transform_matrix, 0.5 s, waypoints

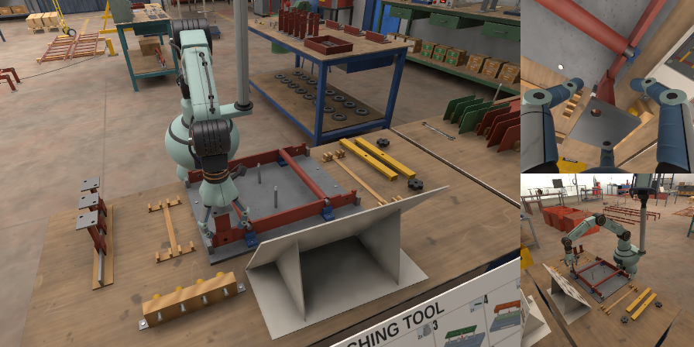R 595 -83 109, -1 -1 -100, 100 2 -1, 77, tips 0 -47 147, 40 23 146, -40 23 146. Base. Camera 1174 -179 676, -77 27 -58, 36 93 -4
matrix: -0.022 1.000 -0.008 0.595 1.000 0.022 -0.011 -0.083 -0.011 -0.008 -1.000 0.109; gripper: 0.077; thumb: 0.000 -0.047 0.147; index: 0.040 0.023 0.146; middle: -0.040 0.023 0.146
base: 0.000 0.000 0.000

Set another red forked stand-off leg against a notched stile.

matrix: -0.022 1.000 -0.008 0.594 1.000 0.022 -0.011 -0.082 -0.011 -0.008 -1.000 0.125; gripper: 0.085; thumb: 0.000 -0.050 0.146; index: 0.043 0.025 0.146; middle: -0.044 0.026 0.147
